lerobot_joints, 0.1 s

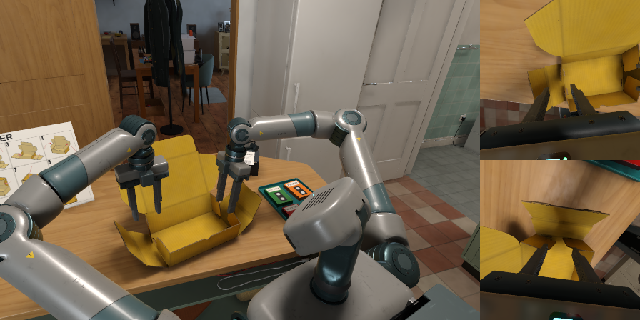R joints 121 28 -104 102 -58 76 -24, 553 -63 990, -2 18 -98, -100 -5 1, 63. L joints 116 39 -87 103 -68 102 -111, 555 196 1050, 6 0 -100, 4 -100 0, 54. Torso joints 543. Base. Camera -177 358 1631, 73 -47 -49, -52 -85 5
{"right_j1.pos": 121.4, "right_j2.pos": 28.3, "right_j3.pos": -104.5, "right_j4.pos": 102.4, "right_j5.pos": -58.1, "right_j6.pos": 76.4, "right_j7.pos": -24.2, "right_grip.pos": 49, "left_j1.pos": 116.4, "left_j2.pos": 39.1, "left_j3.pos": -87.1, "left_j4.pos": 103.4, "left_j5.pos": -68.4, "left_j6.pos": 102.3, "left_j7.pos": -110.8, "left_grip.pos": 42, "t1.pos": 543.1, "forward.pos": 0.0, "left.pos": 0.0, "turn_left.pos": 0.0}

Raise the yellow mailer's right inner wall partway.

{"right_j1.pos": 121.2, "right_j2.pos": 27.0, "right_j3.pos": -105.4, "right_j4.pos": 102.3, "right_j5.pos": -58.8, "right_j6.pos": 76.7, "right_j7.pos": -23.5, "right_grip.pos": 50, "left_j1.pos": 118.6, "left_j2.pos": 47.4, "left_j3.pos": -90.3, "left_j4.pos": 99.5, "left_j5.pos": -66.0, "left_j6.pos": 104.7, "left_j7.pos": -122.0, "left_grip.pos": 22, "t1.pos": 542.9, "forward.pos": 0.1, "left.pos": 0.1, "turn_left.pos": 0.0}
